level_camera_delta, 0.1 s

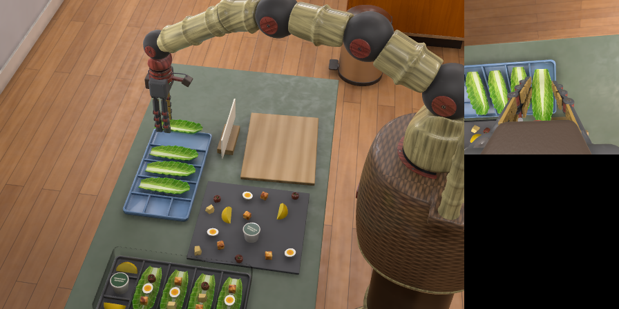R -213 1370 1598, 1 100 -1, 20 1 98, 46. Base. Camera 2316, 0 69 73, 100 1 0

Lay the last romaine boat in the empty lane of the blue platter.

R501529501500500501497
